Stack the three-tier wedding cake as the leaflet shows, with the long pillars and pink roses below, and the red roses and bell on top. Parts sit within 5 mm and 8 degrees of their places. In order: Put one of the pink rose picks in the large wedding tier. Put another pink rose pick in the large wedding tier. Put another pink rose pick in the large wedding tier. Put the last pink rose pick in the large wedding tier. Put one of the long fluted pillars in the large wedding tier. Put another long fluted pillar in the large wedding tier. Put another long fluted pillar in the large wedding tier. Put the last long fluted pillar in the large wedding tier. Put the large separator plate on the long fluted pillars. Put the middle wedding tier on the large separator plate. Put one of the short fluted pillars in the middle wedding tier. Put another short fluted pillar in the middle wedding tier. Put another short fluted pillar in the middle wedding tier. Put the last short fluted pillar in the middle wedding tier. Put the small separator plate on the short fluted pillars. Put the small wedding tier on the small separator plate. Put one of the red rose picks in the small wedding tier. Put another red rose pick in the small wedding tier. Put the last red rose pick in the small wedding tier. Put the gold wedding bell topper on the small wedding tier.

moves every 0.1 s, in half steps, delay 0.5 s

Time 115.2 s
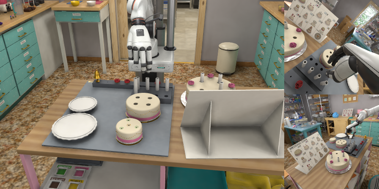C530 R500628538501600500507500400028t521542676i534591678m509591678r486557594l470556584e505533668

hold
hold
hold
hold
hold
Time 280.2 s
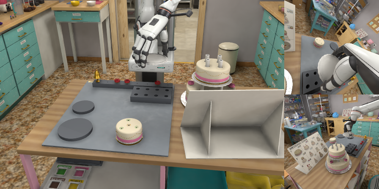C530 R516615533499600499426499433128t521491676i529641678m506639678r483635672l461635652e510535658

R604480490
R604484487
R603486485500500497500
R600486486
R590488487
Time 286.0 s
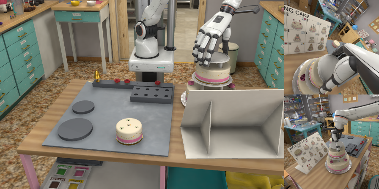C530 R582613528500600500425500434136t522483675i530647678m506649678r481649673l461645647e538550635

hold
hold
Ri500506497
Ri501507497
Ri501508496
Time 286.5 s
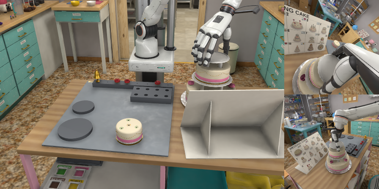C530 R582613528500600500425500434136t522482674i530649677m506651677r482652672l461649644e538550635

Ri501506497
Ri500504498
Ri500503499
R497492503i500505498
R497484503i500504498
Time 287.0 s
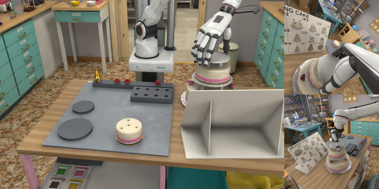C530 R582613528500600500425500434136t522482674i530647677m506651677r482652672l461649644e538550635

R497472503
R499462501
R493446499
R484428494500498500500
R467432480500494500500
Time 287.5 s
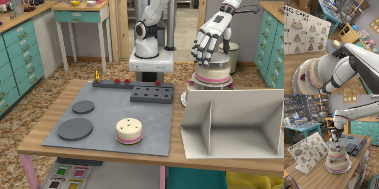C530 R582613528500600500425500434136t522482674i530648677m506651677r482652672l461649644e538550635

R446454467500490500500
R429486457501486499500
R417502449501484499500
R411514446499484499500
R410522445497484500500
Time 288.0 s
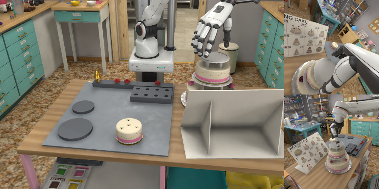C530 R580601527500600500426500433136t522482674i530645678m506651677r482652672l461649644e538550634

R411526446497486500500
R416530447497486500500
R416538447496486499500
R417544449496486499500
R420548451497486500500
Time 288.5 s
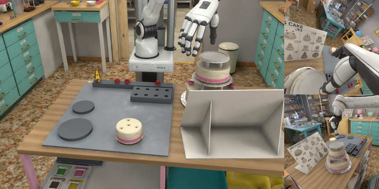C530 R561597515500600501435501424136t522482674i530645678m506651677r482652672l461649644e529548632

R421554453497486500500
R421558453496486499500
R423556454496488499500
R423554454497488500500
R423556451497486500500
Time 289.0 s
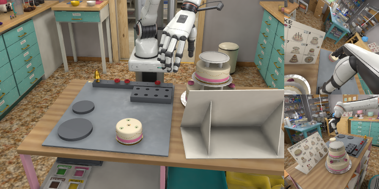C530 R538607499500600501447501415136t522482674i530645678m506651677r482652672l461649644e520548628

R421556450496486499500
R421558453497488497500
R423556454497488500500
R424556452497488500500
R427554452496488499500
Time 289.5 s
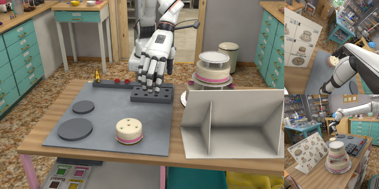C530 R518622486500600502459501409136t522482674i530645678m506651677r482652672l461649644e513553620

R429552457496488499500
R442542466497490500500
R462528476497494500500
R481514488
R491504498
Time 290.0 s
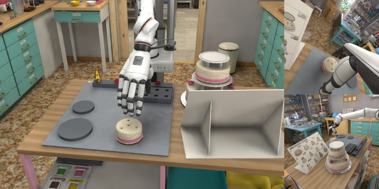C530 R497637472500600502472502404136t522482674i530645678m506651677r482652672l461649644e504564607

hold
hold
hold
hold
hold
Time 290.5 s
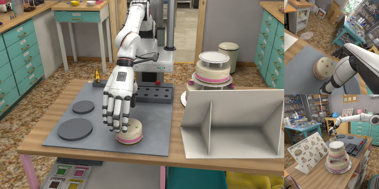C530 R484647463500600501480501402136t522482674i530645678m506651677r482652672l461649644e497576599

R501498501
hold
R501498501
hold
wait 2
Ri501505498r500497501
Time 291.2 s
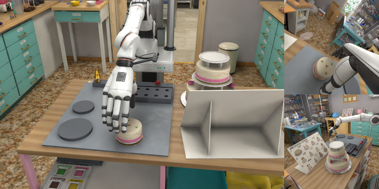C530 R484647463500600500479500402136t522482674i530645678m506651677r482652672l461649644e497576599

Rt500501501i502505499m501499501r500466501l501485507
Rt500502501i503504499m502498501r501423478l505443506
Ri503503499m503498501r503416441l509411475
Rr503446425l508427439
Ri501500500r502481452l504466440
Rr501497484l501496467
Rr501500497l501500493
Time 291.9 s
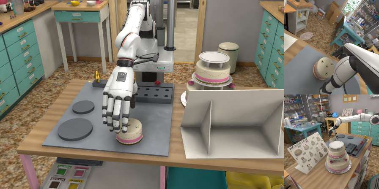C530 R484647463500600500479500402136t522482674i530645678m506651677r482642673l461646646e497576599

Rr501500497l501500497
Rr500500497l501500497
Rt500510501i500492501m500494500r500501496l500501496
Ri500486501m500488500
Rt500509501i500492500m500487500
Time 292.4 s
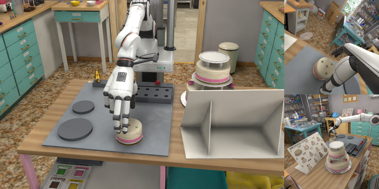C530 R484647463500600500479500402136t522484675i533649677m509649678r486556600l469554590e497576599

Rt499505501i500496500m500494501
Rt500504500m500499500
Rt500507501i500496501m500499500r500500498l500501498
Rt500501500i500499500m500499500r500500499l500500499
Rm500498500
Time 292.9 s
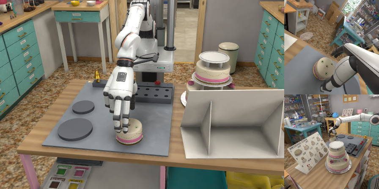C530 R484647463500600500479500402128t522492676i533640678m509643678r486557595l470555585e497576599

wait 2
R500500500
R501504499
R503508497
R501506496
R501506496
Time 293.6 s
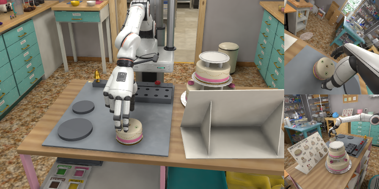C530 R484647463500600500479500402116t521498677i533635678m509635678r486557593l469555584e497576599

R500506497
R501508499
R501508499
R500508500499498499500
R499508501
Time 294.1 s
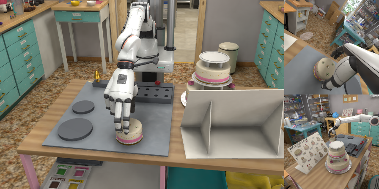C530 R485649462500600500479500402116t521498677i533635678m509635678r486557593l469555584e497578598

R499506501
R500508503
R500510503
R499508501
R499508501
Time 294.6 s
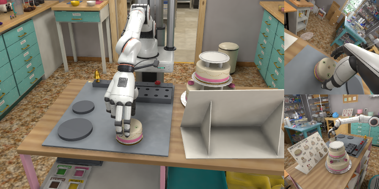C530 R485652461500600500480500402116t521498677i533636678m509635678r486557593l469555584e497580597

R500508503
R500510503
R500508503
R500508503
R499508501
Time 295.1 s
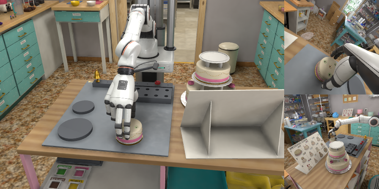C530 R485655461500600500480500402116t521498677i533636678m509635678r486557593l469555584e497581597

R499510501
R499510501
R500506503
hold
hold
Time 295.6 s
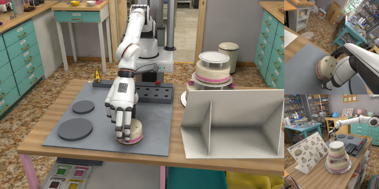C530 R485658461500600500480500402116t521498677i533636678m509635678r486557593l469555584e497581597

hold
hold
Rt500504500i500495500m500495500
hold
Rt500504500i500495500m500495500
Rt500503500i500495500m500495500
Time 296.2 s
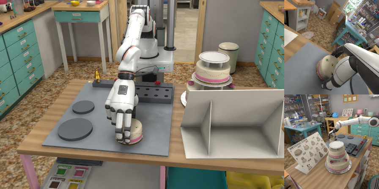C530 R485660461500600500480500402116t521498677i533636678m509635678r486557593l469555584e497581596

Rt500503500i500495500m500495500
Rt500503500i500495500m500495500
Rt500503500i500501500m500501500
Rt500499500i500499500m501500500
Rt500504500i500498500m500498500r499500499l501500499
Rt500507500i500495500m500495499r500500496l501501496
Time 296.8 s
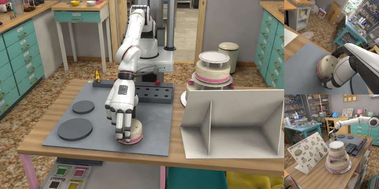C530 R485660461500600500480500402103t522503677i533628678m509628678r486557593l469555584e497581596

Rt500510500i500495500m500494499
Rm500495500r500500496l501501496
Rt500510500i500494500m500494500r500500496l501501497
Rt500510500i500494500m500494500r500500496l501501497
Rt500510500i500493500r500501496l500501497
Rr499501496l500501497
hold
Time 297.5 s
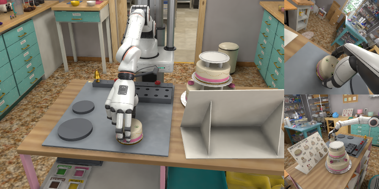C530 R485660461500600500480500402098t522506677i533626678m509625677r486557590l470556581e497581596

Rr499501496l500501497
hold
Rt500511500i500494500m500493499l500501498
Ri500494500r500502498
hold
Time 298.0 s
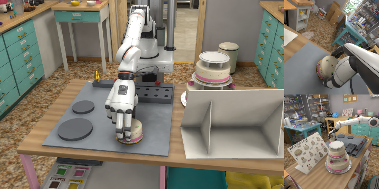C530 R485660461500600500480500402094t521508677i534624678m509624678r486558584l470558576e497581596

hold
hold
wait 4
Rt501510500i500494500m500494500r500501499
hold
hold
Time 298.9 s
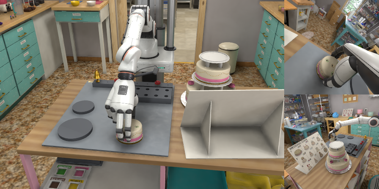C530 R485660461500600500480500402088t521511677i534621678m509620677r486560579l469559573e497581596

hold
R499494504
hold
R499490501
R500488500
R500486503
R500490503t500511500i499494500m499495499
R499490501
R499490501
hold
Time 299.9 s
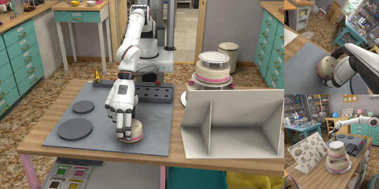C530 R485659461500600500480500402087t521511677i534619678m509619678r486561579l469559572e497581596

R500492503
hold
hold
hold
R500484503
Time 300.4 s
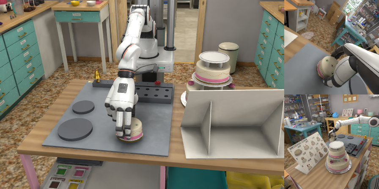C530 R485658461500600500480500402085t521512677i533619678m509618678r486561579l469559572e497581596

R500468503t500508500i500495500
R505448507500502500500
R513436512i500496500
R528426523500502500500
R544422535500504500500t500507500m500497500
R562424545501506501500
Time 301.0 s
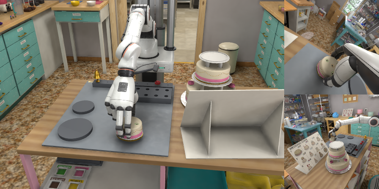C530 R485656461500600500480500402084t521513677i533618678m509618677r486561579l469559572e497581597

R572434552501506501500
R576440556501506501500
R578440557503506500500
R576440556503506500500
R576440556503506500500
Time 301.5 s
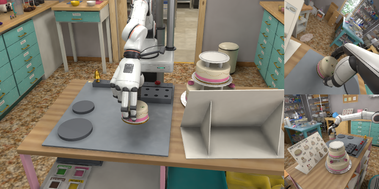C530 R493638466500600499477499403085t521512677i533618678m509618678r486561579l469559572e500571602

R576440556503506500500
R576442556503506500500
R576442556503506500500
R576440559503506500500
R578442557503506500500
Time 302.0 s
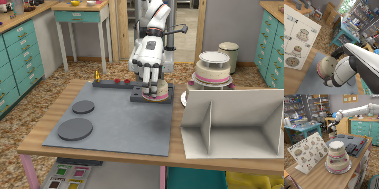C530 R514622481500600499471499404085t521512677i533618678m509618678r486561579l469559572e509555617

R579446559503506500500
R581454560503506500500
R584458563503506500500
R584466563503506500500
R586472563503508500500
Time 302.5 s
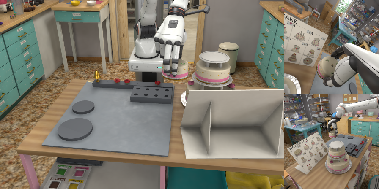C530 R535606496500600499465499406085t521512677i533618678m509618678r486561579l469559572e516547629

R588478564503508500500
R586482563503506500500
R573486556503506500500
R562490548503504500500
R545502533503504500500
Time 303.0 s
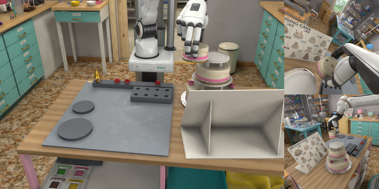C530 R557596512500600499458499409085t521512677i533618678m509618678r486561579l469559572e522543638

R532516524
R516524515
R505522510
R499510504
hold
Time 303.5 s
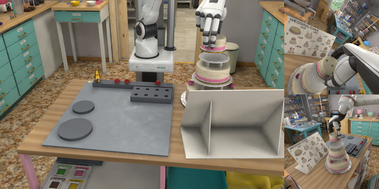C530 R578592526500600499453499412085t521512677i533618678m509618678r486561579l469559572e529543642

hold
hold
hold
hold
R496496502
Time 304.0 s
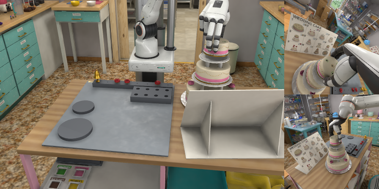C530 R581598529500600500452500412085t521512677i533618678m509618678r486561579l469559572e530543643

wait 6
R496498504
R496502504
R494504503
R494506503
R497506503
R497506503
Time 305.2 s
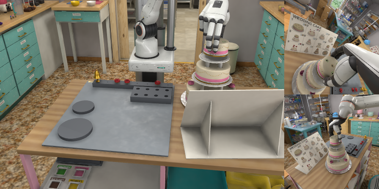C530 R581598529500600500452500412085t521512677i533618678m509618678r486561579l469559572e530543642

R497506503
R497506503
R497504503
R497504503
R497506503
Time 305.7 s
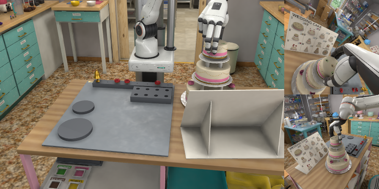C530 R580600529500600500452500412085t521512677i533618678m509618678r486561579l469559572e530543643

R497496503
hold
R499496501
hold
hold
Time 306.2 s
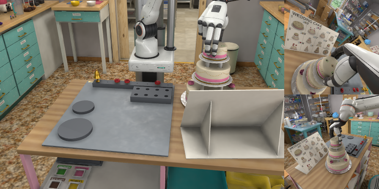C530 R580602529500600500452500412085t521512677i533618678m509618678r486561579l469559572e529542643

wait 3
R497498503t500504500i500498500m501498500
Rt500501500i500499500m500499500
Rt500499500i500501500m500501500
Rt500498500i500502500m500502500
Rt500498500i500502500m500503500
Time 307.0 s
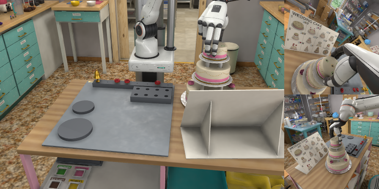C530 R580602529500600500452500412085t521512677i534618678m509618678r486561579l469559572e529542643

Rt500498500i500503500m500503500
Rt500493500i500508500m500509500r500498503l501498503
Rt500489500i500512500m500512500r500498505l501497504
Rm500510500r500496507l501497508
Rt500496500r500498508
Rr500499506l500499505
Rr500501505
Rr500500503l501500503
Rr500500503
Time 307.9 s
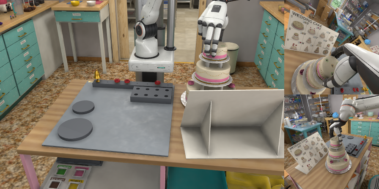C530 R580602529500600500452500412104t521503677i534628678m509628678r486559582l469557575e529542643

Rl501500502
Rl500500501
R499494501
R499484501r500500501
R499470501
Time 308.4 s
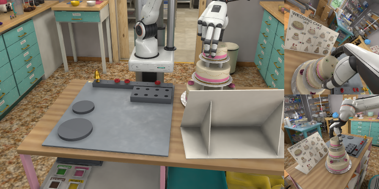C530 R580602529500600500452500412112t521499677i534633678m509633678r486557592l469555582e529542643

R497454503
R495446506
R488444510
R474456517500498500500t501502500i500496500m500496500
R452484529500494500500t501508500i500491500m500490500
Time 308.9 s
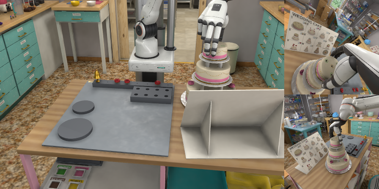C530 R580600529500600500452500412112t521499677i534633678m509633678r486557594l470555584e529542643

R432510541500490500500t500510500i500489500m500488500
R419528548500490500500t500509500i500489500m500488500
R416540551500490500500t500509500i500489500m500488500
R419552550500490500500t500509500i500488500m500488500
R424560547500490500500t500509500i500488500m500488500
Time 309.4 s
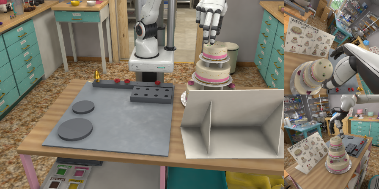C530 R576588531500600500453500412109t521501677i534631678m509631678r486557594l470555585e528541644

R430568541501492501500t500509500i500488500m500488500
R434572540501494501500t500509500i500488500m500488500
R434576540500492500500t500510500i500494500m500495500
R434576540500492500500t500511500i500494500m500495500
R435576538500494500500t500506500i500499500m500499500
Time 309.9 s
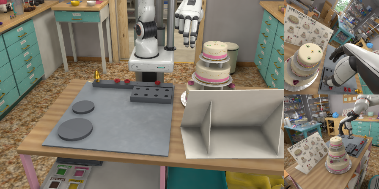C530 R555599544500600500463500407075t521516677i534612678m509611678r486557594l470555585e512534664

R435576538500494500500t500502499i500495499m500496499r500500499l500500499
R435576538499492501500t500502500i500499500m500499500r499500500l501500500
R437574540499492501500t500502500i500499500
R441570538500494500500t500506499i500499500m500499500r500500498l500500499
R448560531500494500500t500502500i499500500m500501500r501500500l500500501
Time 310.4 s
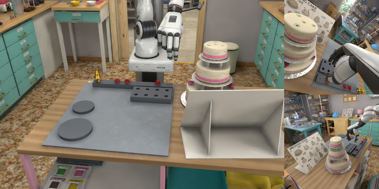C530 R539618553500600500470500405049t521529677i534599678m509599678r486557594l470555585e504533679

R463544520t500502500i500501500m500501500
R477526514500498503500i500501500m500501500r500500501l501500501
R489510506
hold
hold
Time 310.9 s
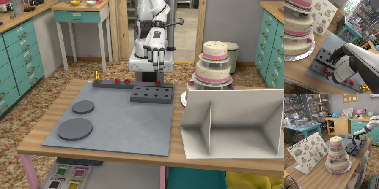C530 R520641564501600500478500402039t522535676i534596678m509596678r486557593l470555584e502534689

hold
hold
hold
R500500500
hold
